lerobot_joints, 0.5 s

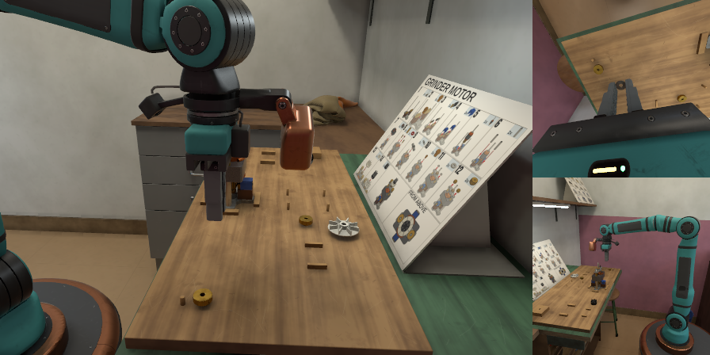R joints 6 -2 103 0 79 -18, 634 -65 130, 0 -1 -100, -21 98 -1, 16. Camera 807 -484 357, -22 90 -38, 97 25 2
{"j1.pos": 6.4, "j2.pos": -1.8, "j3.pos": 102.8, "j4.pos": -0.3, "j5.pos": 78.8, "j6.pos": -18.4, "grip.pos": 15}

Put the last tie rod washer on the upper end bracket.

{"j1.pos": -6.3, "j2.pos": -5.3, "j3.pos": 100.8, "j4.pos": 0.1, "j5.pos": 84.4, "j6.pos": -5.7, "grip.pos": 11}
